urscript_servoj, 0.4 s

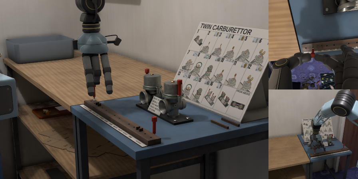R joints -68 54 -55 106 57 53 96, 629 312 888, 0 1 -100, -35 -94 -1, 7, tips 0 -18 158, 30 97 175, 0 13 160, -30 97 175. Torso joints 510. Base. Camera -172 -953 1232, 59 77 -24, 79 -62 -3
servoj([-1.1802, 0.9377, -0.9606, 1.8489, 0.9894, 0.9200, 1.6676])
rq_move(243)
set_thumb([0.000, -0.018, 0.158])
set_index([0.030, 0.097, 0.175])
set_middle([0.000, 0.013, 0.160])
set_ring([-0.030, 0.097, 0.175])
set_torso([0.510])
set_base([0.000, 0.000, 0.0000])

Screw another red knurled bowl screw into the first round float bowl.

servoj([-1.1763, 0.9188, -0.9628, 1.8469, 0.9641, 0.9261, 1.6175])
rq_move(255)
set_thumb([0.000, -0.011, 0.154])
set_index([0.030, 0.095, 0.176])
set_middle([0.000, 0.004, 0.156])
set_ring([-0.030, 0.095, 0.176])
set_base([0.000, 0.000, 0.0002])
